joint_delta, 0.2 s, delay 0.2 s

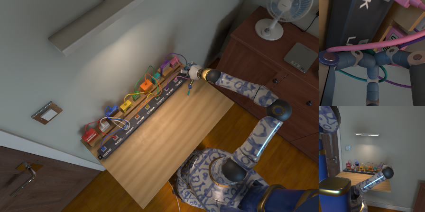R joints 88 53 78 103 -78 26 29, 606 -297 56, 75 -10 -65, 65 -7 76, 0, tips 0 -3 130, 7 7 134, -8 7 134. Torso joints 399. Base. Camera 276 298 1052, 26 -29 -92, -73 -68 0

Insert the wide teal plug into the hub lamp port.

R503503513492525520475523t500514487i472481469m528482470 B500500500
